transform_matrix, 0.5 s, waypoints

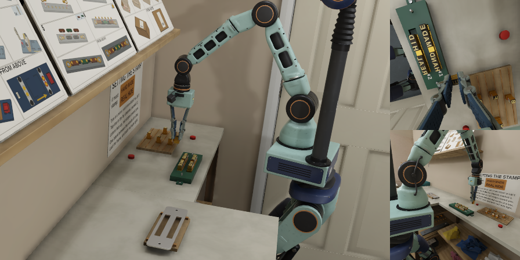R 479 94 930, 1 0 -100, 98 22 1, 15. Base. Camera -293 1864 1665, 34 -87 -35, -91 -40 10
matrix: -0.222 0.975 0.007 0.479 0.975 0.222 -0.002 0.094 -0.004 0.006 -1.000 0.930; gripper: 0.015
base: 0.000 0.000 0.000

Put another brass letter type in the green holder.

matrix: -0.222 0.975 0.000 0.380 0.975 0.222 0.002 0.197 0.002 0.000 -1.000 0.917; gripper: 0.011
